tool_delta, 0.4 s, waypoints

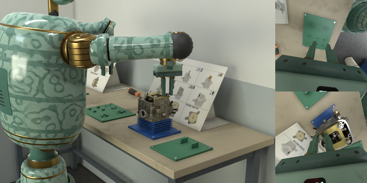R 126 432 1599, 1 100 0, -97 1 -26, 21. L -140 394 1814, -1 100 1, -81 0 -58, 30. Base. Camera 606, 0 26 97, 100 -1 0

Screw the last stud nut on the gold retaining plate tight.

R501500500500499401500 L500500500500500500500 B500500500
